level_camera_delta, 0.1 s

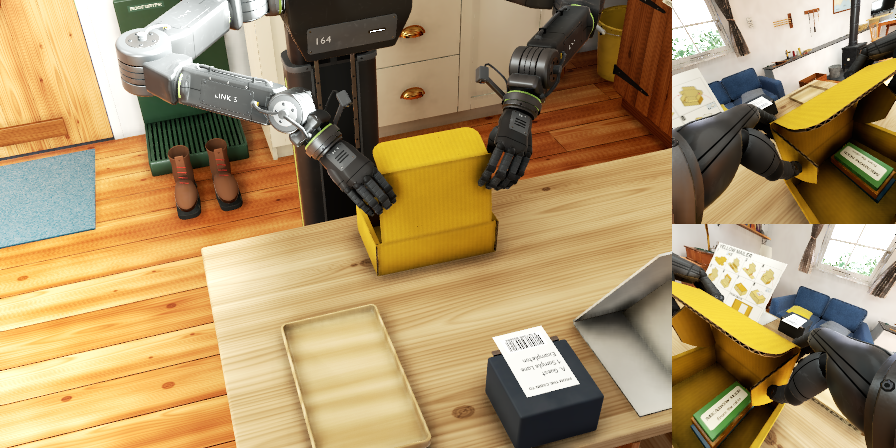R 24 744 1017, 47 88 9, 46 -15 -87, 32, tips 12 17 104, 18 62 105, 4 62 105, -11 62 102, -23 64 92. L 198 743 1057, -46 88 -12, 3 16 99, 33, tips 13 -16 105, 18 -62 106, 4 -62 105, -10 -62 102, -23 -64 92. Base. Camera 896, -4 62 79, 100 7 0

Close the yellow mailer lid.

R498512518479499495499t503500500i500499500m500500500r500500500l500500500 L495512517479500496499t502499500i500500500m500500500l500500500 B500500500
